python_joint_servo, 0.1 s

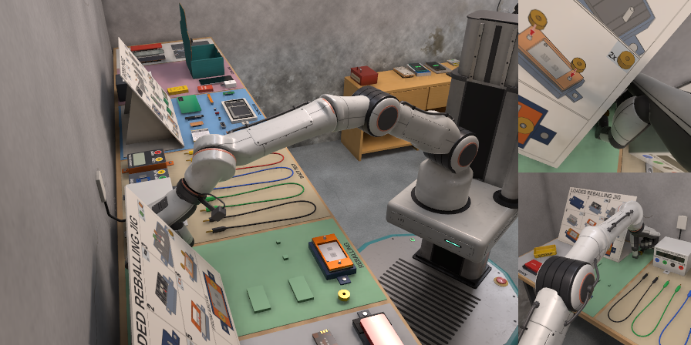R joints 16 52 43 -28 56 5, 881 -253 -1, 2 -2 -100, 86 -51 3, 6, tips 24 47 154, 25 87 156, 9 63 89, -14 60 80, -31 60 72. Torso joints 278. Base. Camera 1254 452 721, -59 -61 -53, -70 71 -4
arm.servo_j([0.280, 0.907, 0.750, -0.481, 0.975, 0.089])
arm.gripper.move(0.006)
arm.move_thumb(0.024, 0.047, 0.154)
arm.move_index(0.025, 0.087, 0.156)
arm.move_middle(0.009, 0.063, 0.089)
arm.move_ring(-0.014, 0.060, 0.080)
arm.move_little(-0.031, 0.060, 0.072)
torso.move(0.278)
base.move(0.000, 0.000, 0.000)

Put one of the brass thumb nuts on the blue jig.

arm.servo_j([0.280, 0.908, 0.717, -0.486, 1.011, 0.069])
arm.gripper.move(0.000)
arm.move_thumb(0.025, 0.053, 0.152)
arm.move_index(0.026, 0.081, 0.153)
arm.move_middle(0.009, 0.062, 0.090)
arm.move_little(-0.030, 0.059, 0.072)
